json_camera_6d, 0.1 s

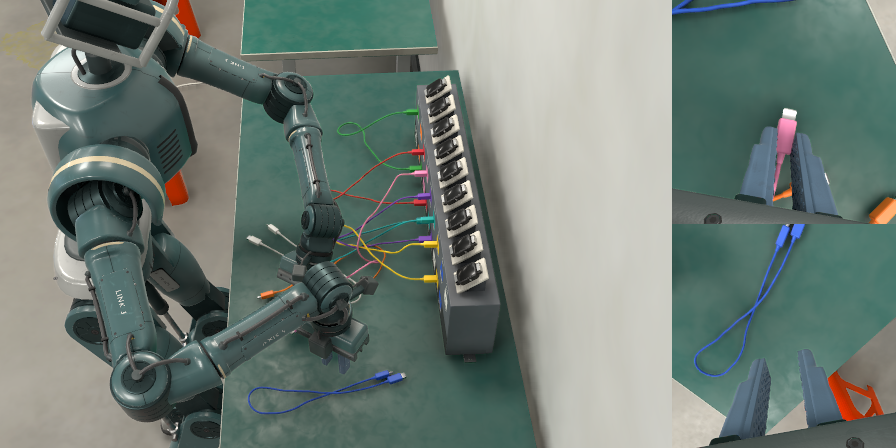R 0 230 1515, 6 65 76, 84 37 -39, 24. L -73 183 1753, -22 91 36, -85 -36 39, 13. Base. Camera 1427, -2 -69 -72
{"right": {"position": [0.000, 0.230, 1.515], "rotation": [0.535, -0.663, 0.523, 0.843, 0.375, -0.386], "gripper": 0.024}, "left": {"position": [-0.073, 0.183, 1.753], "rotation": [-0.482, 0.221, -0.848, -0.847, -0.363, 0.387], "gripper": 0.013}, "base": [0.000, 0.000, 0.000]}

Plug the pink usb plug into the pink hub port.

{"right": {"position": [-0.001, 0.229, 1.515], "rotation": [0.535, -0.663, 0.524, 0.843, 0.374, -0.387], "gripper": 0.024}, "left": {"position": [-0.080, 0.143, 1.784], "rotation": [-0.345, 0.269, -0.899, -0.927, -0.250, 0.281], "gripper": 0.000}, "base": [0.000, 0.000, 0.000]}
